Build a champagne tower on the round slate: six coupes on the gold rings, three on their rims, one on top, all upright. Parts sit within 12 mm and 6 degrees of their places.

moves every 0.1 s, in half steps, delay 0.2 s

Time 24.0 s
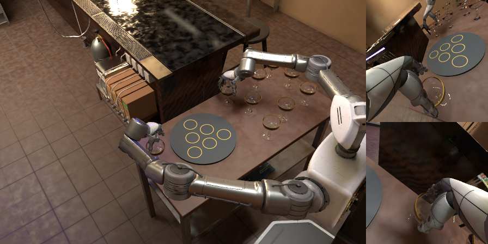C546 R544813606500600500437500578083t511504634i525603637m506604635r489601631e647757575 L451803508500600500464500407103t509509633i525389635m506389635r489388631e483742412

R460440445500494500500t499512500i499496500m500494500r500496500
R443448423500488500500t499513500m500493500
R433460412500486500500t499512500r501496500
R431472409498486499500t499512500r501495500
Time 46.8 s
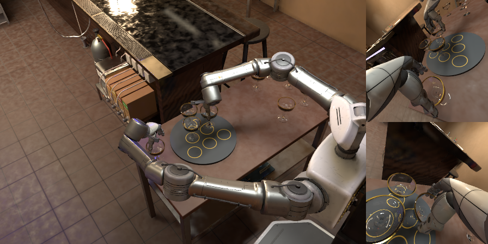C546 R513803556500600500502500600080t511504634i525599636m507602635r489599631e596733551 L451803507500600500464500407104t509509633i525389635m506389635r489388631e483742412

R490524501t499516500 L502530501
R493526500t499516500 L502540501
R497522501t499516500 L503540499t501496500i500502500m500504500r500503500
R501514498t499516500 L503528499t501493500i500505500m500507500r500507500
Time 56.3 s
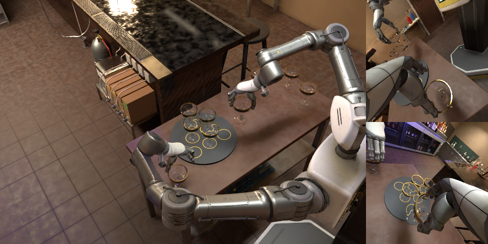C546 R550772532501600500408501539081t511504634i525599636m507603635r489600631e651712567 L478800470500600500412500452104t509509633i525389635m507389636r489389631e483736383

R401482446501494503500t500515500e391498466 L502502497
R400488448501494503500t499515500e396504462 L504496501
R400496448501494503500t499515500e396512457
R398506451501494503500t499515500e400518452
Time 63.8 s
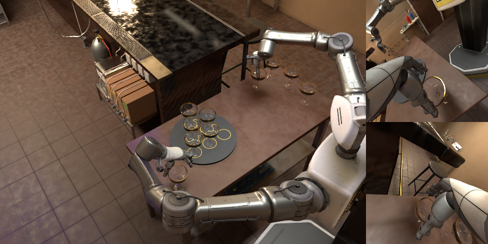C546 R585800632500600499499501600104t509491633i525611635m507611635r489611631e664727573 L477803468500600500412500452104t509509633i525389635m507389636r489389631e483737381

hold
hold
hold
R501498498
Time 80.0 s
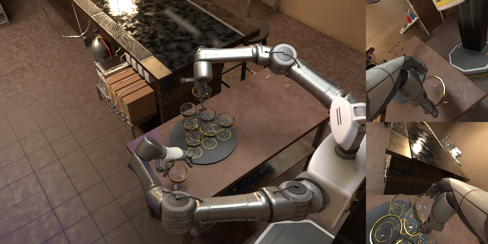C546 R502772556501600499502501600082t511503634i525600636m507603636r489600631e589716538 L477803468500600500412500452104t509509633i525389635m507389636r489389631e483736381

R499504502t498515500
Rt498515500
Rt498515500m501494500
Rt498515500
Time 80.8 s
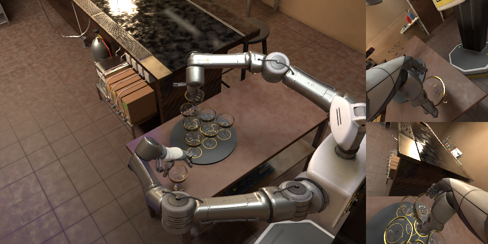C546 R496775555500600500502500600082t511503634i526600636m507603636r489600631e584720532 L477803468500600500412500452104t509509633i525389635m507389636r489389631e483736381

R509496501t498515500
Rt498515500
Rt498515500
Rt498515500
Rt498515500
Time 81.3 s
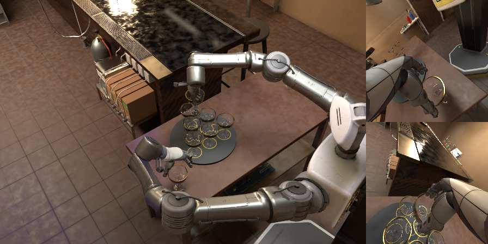C546 R496775555500600500502500600082t511503634i526600636m507603636r489600631e584719533 L477803468500600500412500452104t509509633i525389635m507389636r489389631e483736381

R506500499t498515500 L503500499
R506510499t498515500 L503512499
R507520497t498515500 L503524499
R504524498t498515500 L503536499
R504522498t498515500 L503540499t500497500i500502500m499502500r500502500
R504514498t498515500 L504534501t501494500i500505500m499505500r500506500
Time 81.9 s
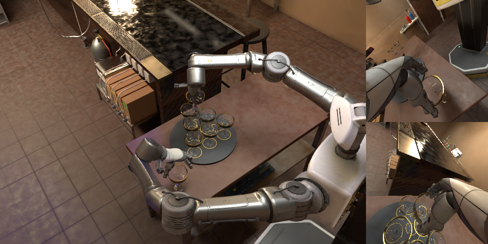C546 R497777555500600500502500600082t511503634i526600636m507603636r489600631e584720534 L477805468500600500412500452104t509509633i525389635m507389636r489389631e483738381

R504508498t498511500i499495500m500496500r500498500 L504520501t501491500i500508500m500508500r500509500
R504500501t499503500i500499500m500499500r500499500 L503508499t502490500i500510500m500510500r500510500
R504498501t500499500i500501500m500501500r500501500 Lt502489500i500510500m500511500r500511500
Lt500499500i500511500m500506500r500511500
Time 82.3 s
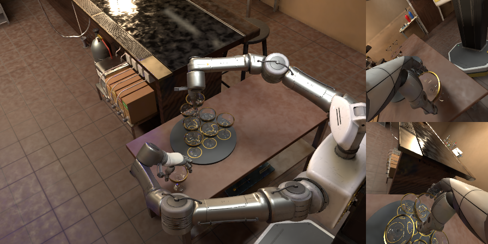C546 R497781555500600500502500600082t511503634i526600636m507603636r489600631e584722534 L477813468500600500412500452092t510503634i525395636m506393635r489394631e482741382

Ri500501500m500501500r500501500 Lt500495501i499500500m500501500r500501500
Rt500499500i500501500m500501500r500502500 Lt501488501i499501501m500501500r500501500
Rt500497500i500504500m500504500r500504500 Lt501479501i499502501m500501500
Rt499491500i500508500m500507500r500508500 Lt501481501i500506501m500504500
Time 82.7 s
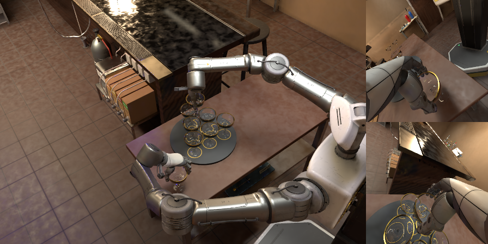C546 R497781555500600500502500600086t510501634i526601636m507604636r489601631e584722534 L477813468500600500412500452084t510501633i525403635m506400635r489403631e482741382

Rt499491500i499505500m500507500r500509500 Lt500484500i500508500
Ri499505500 Lt500485500m500506500
R504494498m499501500 L504494501t500485500
R504482498 L504480501t500485500
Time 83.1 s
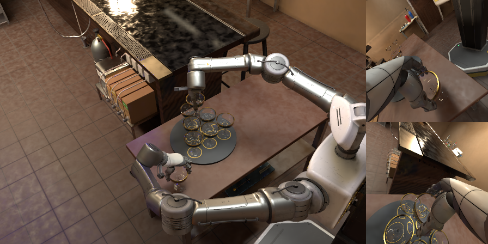C546 R497781555500600500502500600101t509493634i526609636m507611636r489608632e584722534 L477813468500600500412500452082t511496634i525400636m506397635r489400631e482741382

R504466501 L508458503t500485500i499507501
R515450510m500499500 L516430513t500485500
R529442522 L527410525t500485500
R557450545 L536402540t500485500
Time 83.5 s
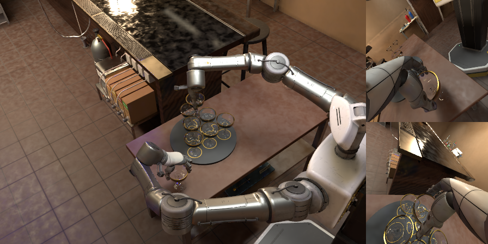C546 R497778555500600500502500600104t509491633i525610636m506612636r489611632e584721534 L477809468500600500412500452082t511497634i525400635m506397635r489400631e483740382

R577466565 L542406552t500485500e503462535
R588484578 L547412560t499485500e502464547
R589496579 L549416564t499485500e502470554
R589504579 L547424570501500498500t499485500e504472563
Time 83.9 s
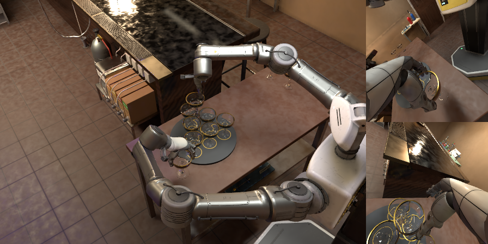C546 R506769563500600500502500600103t509491633i525610636m506611636r489611632e594714542 L483791475500600500412500452082t511496634i525400636m506397635r489400631e483732386

R590508577 L548432575t499485500
R590512577 L548440583t499485500
R590514577 L547450589t499485500
R589514579 L541466597t499485500
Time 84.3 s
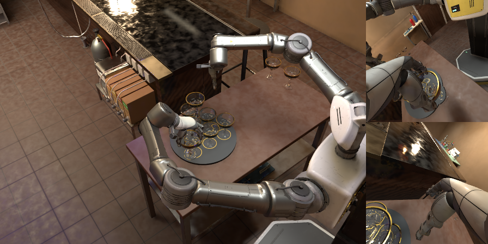C546 R524769579500600500502500600103t509491633i525610636m506611636r489611632e611712555 L492776489500600500412500452082t511496634i525400636m506397635r489400631e484725397

R589518579 L536484601t499485500
R589520579 L528504603t499485500
R589520576 L519520594t499485500
R587520575 L507528572t499485500
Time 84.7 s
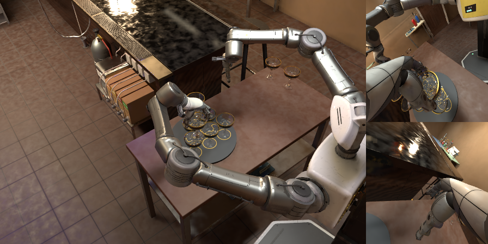C546 R542773595500600500502500600103t509491633i525610636m506611636r489611632e629713564 L500769509501600500412500452082t511496634i525400636m506397635r489400631e487723416

R587522575 L502526544t498485500
R585524574 L498514518t498485500
R587524572 Lt498485500
R587524572e554518509 L499498497t498485500
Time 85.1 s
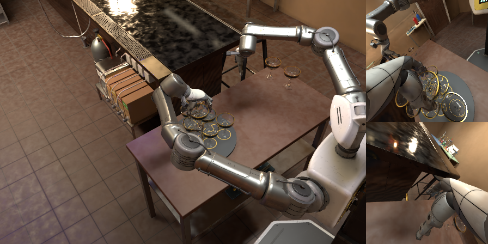C546 R559778612500600500502500600103t509491633i525610636m506611636r489611632e645716569 L503774525501600499412500452082t511496634i525400636m506397635r489400631e491727432

R585526574e549516506 Lt498485500r501503500
R583526574 Lt498485500
R585528574 Lt498485500
R585530574 Lt498485500
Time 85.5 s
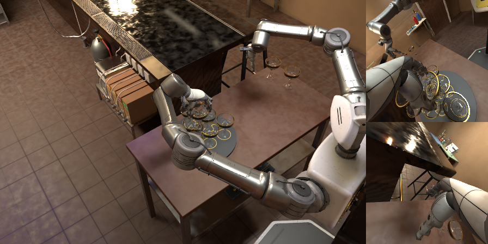C546 R577783627500600500501500600103t509491633i525610636m506611636r489611632e658720571 L503774526500600500412500452082t511496634i525400636m506397635r489400631e491727433

R585532571 Lt498485500
R582534571 Lt498485500
R582534571 Lt498485500
R580536570 Lt498485500
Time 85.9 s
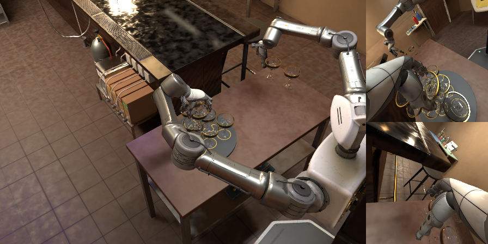C546 R594790643500600499502501600103t509491633i525610636m506611636r489611632e668725572 L503775526500600500412500452082t511496634i525400636m506397635r489400631e491727433

R576538563 Lt497485500
R558536546 Lt497485500
R534528528 Lt497485500
R514514512 Lt497485500
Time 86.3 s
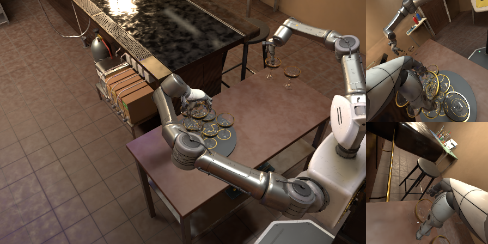C546 R611798658500600499502501600103t509491633i525610636m506611636r489611632e673731573 L503775526500600500412500452082t511496634i525400636m506397635r489400631e491727432

Lt497485500
Lt497485500
Lt497485500
Lt497486500
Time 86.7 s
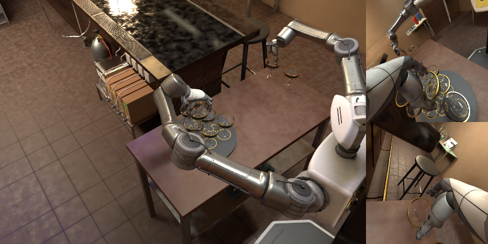C546 R615803662500600500502500600103t509491633i525610636m506611636r489611632e673735573 L503775526500600500412500452082t511496634i525400636m506397635r489400631e491727432

Lt497486500
Lt497485500
Lt497485500
R499496494 Lt497485500
R497496493 L497498493t497486500
R497496493 Lt497486500
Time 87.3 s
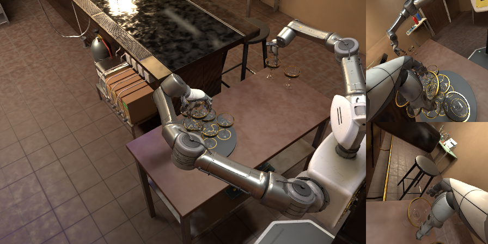C546 R615803662500600500502500600103t509491633i525610636m506611636r489611632e674735573 L503775526500600500412500452082t511497634i525400636m506397635r489400631e491727432

Lt497486500
R498496496 Lt497485500
Lt496485500
Lt496485500
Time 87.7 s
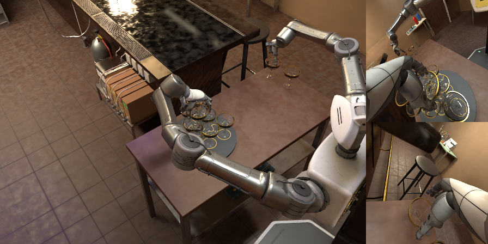C546 R615803662500600500502500600103t509491633i525610636m506611636r489611632e674734573 L502775526500600500412500452082t511497634i525400636m506397635r489400631e491728432

R499506497 L502506501t496486500
R498520499 L502516508t496486500
R498534499 L501524510t496486500
R501542498t500502501 L500526507t496485500
R501536496t501505501i500498500m500496500r500496500 L500520500t496485500
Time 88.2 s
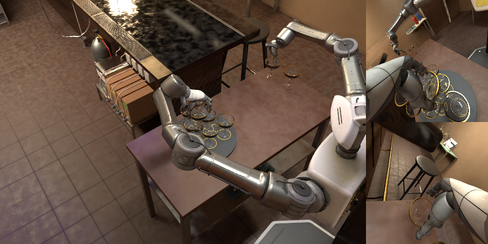C546 R614804662500600500502500600103t509491633i525610636m506611636r489611632e673735573 L502776526500600500412500452082t511497634i525400636m506397635r489400631e491729433

R501524496t501508501i500495500m500493500r500493500 L501512496t497488500i500506501m500505500
R501510496t501509500i500492500m500490500r500490500 Lt498495500i500503500m500502500r500501500
Rt501505500i500505499m500489500r500489500 Lt500501500i499500500m500499500r500499500
Rt499494499i500508498m500489500r500489500 Li500499500
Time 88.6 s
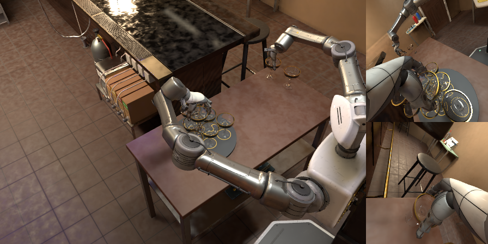C546 R614812662500600500502500600095t509495634i525605637m506607636r489608631e672739574 L502781528500600500412500452082t511497634i525400636m506397635r489400631e491731434

Rt499496499i500504499m500499500r500501500 Li500499500m500499500r500499500
Rt499506502i500496501m500502500r500504500 Lt500500501i500499500m500499500r500499500
Rt501519503i500491502 L501496496t500502500i500497500m500497500r500497500
Rt500514503m500498500 Lt499507500i500493500m500494500r500493500
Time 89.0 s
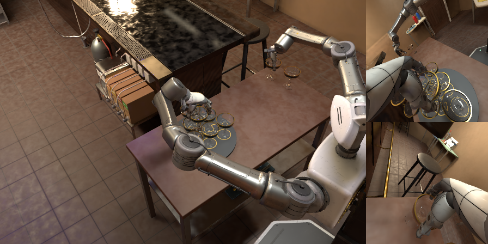C546 R614813662500600500502500600096t509492634i525610635m506598636r489596632e672739574 L502781528500600500412500452085t511499634i525399636m506396635r489399631e491731434

Rt499509501i500495501m500494500 Lt498510499i500491500m500493500r500491500
Rt498505501m500491500r500499500 Lr500492500
R501498498t498506501m500492500 Lt500503500r500496500
Rt498507501 Lm500501500
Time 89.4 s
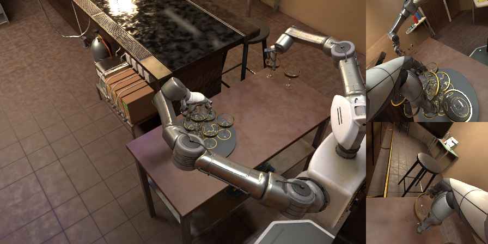C546 R614813662500600500502500600087t510500636i525604637m506603636r489602631e672739574 L502781528500600500412500452098t509505634i525392636m507390636r489392631e491731434

Rt499509501i500498500m500494500 Lm500501500
Rt499510501
Rt498509501
R498492496t498508501m500493500 L499494497
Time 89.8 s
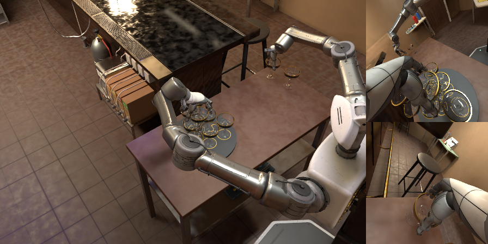C546 R614813662500600500502500600088t510499635i525603637m506602636r489601631e672739574 L502781528500600500412500452103t509508634i525389635m507389635r489388631e491731434

R497478493t498507500i499498500 L499486497
R488460482t498508500 L500474493
R471442461t498507500 L503462481
R453436437t498508500i500498500m500492499r500498500 L507458461
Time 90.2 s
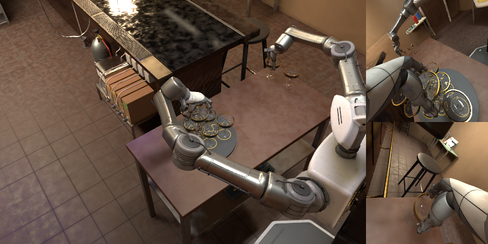C546 R614812662500600500502500600086t510500636i525602637m506602636r489601631e672739574 L502780528500600500412500452103t509508634i525389635m507389635r489388631e491731434

R441438422t498508500i500497500m500491499e490456493 L511464433
R437448415t497508500 L517470410
R432454411t497509500r500498500 L521476396
R432458411t497510500i501498500m500491499r500498500 L522482392e484478401
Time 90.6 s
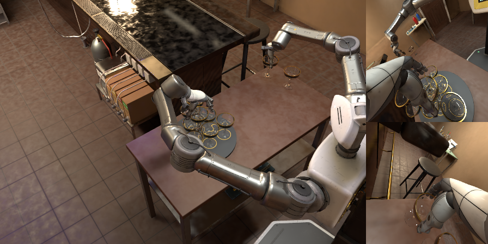C546 R606801652500600500502500600083t510502635i524601637m506601635r489600631e673730572 L503773521500600500412500452103t509508634i525389635m507389635r489388631e489726427

R432462411t497510500r500497500 L522486392
R430464410t497510500i500497500m500490499r500498500 L523488390
R430466410t497511500 L521492389498500499500
R430466410t497512500m500490500r500498500 L520496391
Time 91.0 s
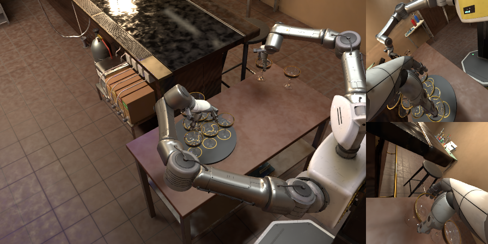C546 R592793634500600501502499600082t511502634i525599637m506600635r489599631e670724571 L507769500499600501413500452103t509508634i525389635m507389635r489388631e486721405

R430468410t497512500 L520500393
R430470410t497511501e438478495 L520502405
R430472410t496511500e433476492 L514508428
R432472411t496511500 L508510455
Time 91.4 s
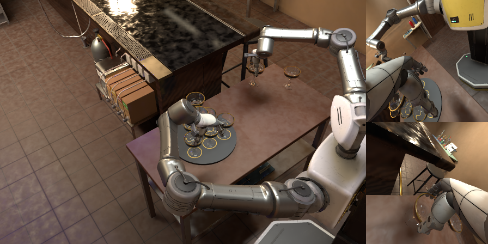C546 R578786617500600501502499600081t511502634i525598636m506600635r489598631e662720571 L512768479499600501413500451103t509508634i525389635m507389635r489388631e487719384

R432476411t496512500i500499500 L503508481
R431476413t496512500
R432476411t496512500
R432476411t496512500
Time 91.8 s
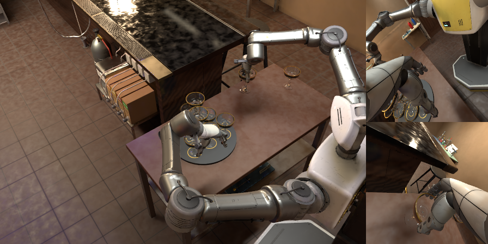C546 R564781598500600500502500600081t511502634i525598636m506600636r489598631e650715569 L513770468500600501413500451103t509508634i525389635m507389635r489388631e488720374

R433476410t495511500 L504498498
R433478410t495511500
R433482410t495512500
R432482411t495512500
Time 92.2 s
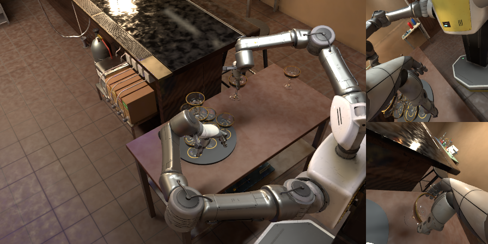C546 R549777580500600500502500600081t511502634i525598636m506600636r489598631e634712565 L513770468500600500413500452103t509508634i525389635m507389635r489388631e488720374

R432484411t495512500
R432486411t495512500
R433492412t494512500 L503498499
R441498420t494512500
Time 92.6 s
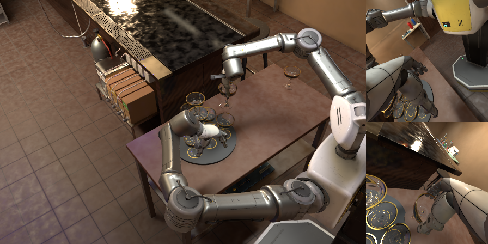C546 R534774562500600500502500600081t511502634i525598636m506600636r489598631e618710557 L513770468500600500413500452103t509508634i525389635m507389635r489388631e488720374

R458506441t494512500
R476512465t494512500
Rt494512500
Rt494512500
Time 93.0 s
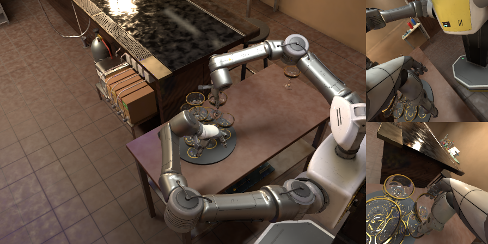C546 R522774546501600500502500600081t511502634i525598636m506600636r489598631e603710548 L513770468500600500413500452103t509508634i525389635m507389635r489388631e488720374

R504496501t494512500r501498500
Rt493512500
Rt493512500
Rt493512500
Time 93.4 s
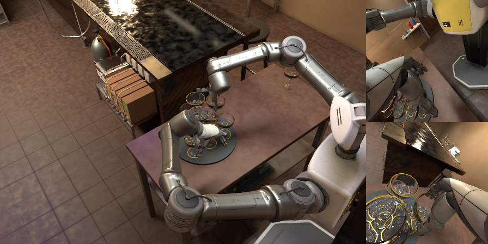C546 R521775544500600500502500600081t511502634i525598636m506600636r489598631e601711547 L513770468500600500413500452103t509508634i525389635m507389635r489388631e488720374

Rt493512500
Rt493512500
R506498502t493512500m501490499 L506498502
R506498502t493512500r500498500 L507498504
R505498503t492512500
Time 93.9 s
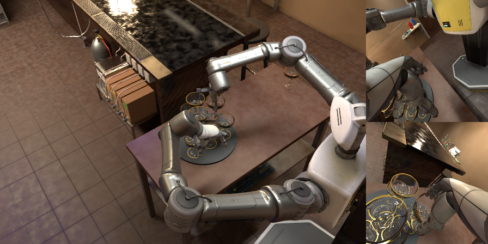C546 R520775544500600500502500600081t511502634i525598636m506600636r489598631e601711547 L513770468500600500413500452103t509508634i525389635m507389635r489388631e488720374

Rt492512500i500499500
Rt492512500
Rt492512500m500491499
R501502498t492512500
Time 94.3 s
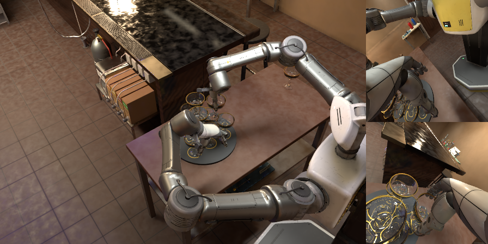C546 R521775545500600500502500600081t511502634i525598636m507600635r489598631e602711547 L514770469500600500412500452103t509508634i525389635m507389635r489388631e488720375

R495512497t492512500
R492522497t492512500i500499500 L503498499
R496524499t492512500
R500518500t492512500
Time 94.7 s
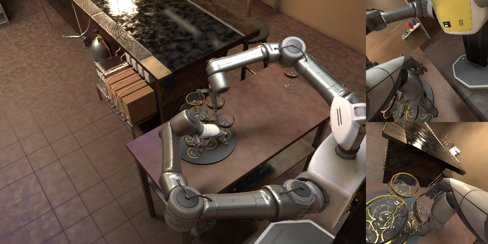C546 R520777544500600500502500600081t511502634i525598636m507600635r489598631e601712547 L514770469500600500413500452103t509508634i525389635m507389635r489388631e488720375

R503512499t492512500
R504506501t496506500m500495500r500499500
R504500501t500501500i499500500m500499500r500500501
R503496499t500499500i500501500m500501500r500501500
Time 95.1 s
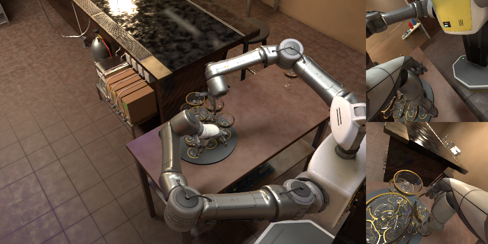C546 R519781544500600500502500600081t511502634i525598636m507600635r489598631e599714547 L514770469500600500413500452103t509508634i525389635m507389635r489388631e488720375

Rr500501500
Rt500499500i500502500m500501500r500501499
Rt500499500i500502500m500501500r500502500
Rt499495500i500505500m500505500r500505500
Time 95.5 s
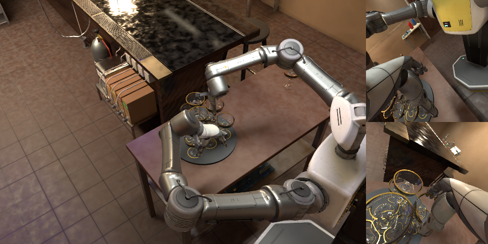C546 R519781544500600500502500600084t510500634i525599636m507601635r489599631e599714547 L514770469500600500413500452103t509508634i525389635m507389635r489388631e488720375

Rt499491500i500506501m500509500r500510500
Ri500506500r500510500
Ri500506499m499505500r500507500
R504496501
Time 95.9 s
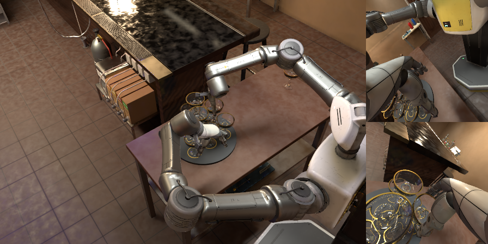C546 R519781544500600500502500600098t509492633i525605637m507608636r489606631e599714547 L514770469500600500413500452103t509508634i525389635m507389635r489388631e488720375

R504484501t500501500i500503499
R506468502
R514450507i500501500
R528442519
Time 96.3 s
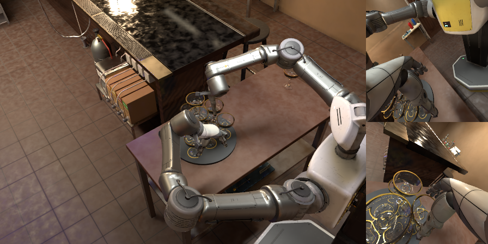C546 R519779544500600500502500600103t509491633i525610635m506611636r489611631e600714547 L514770469500600500413500452103t509508634i525389635m507389635r489388631e488720375

R556450542
R580468560e578476542
R595484573
R597496574
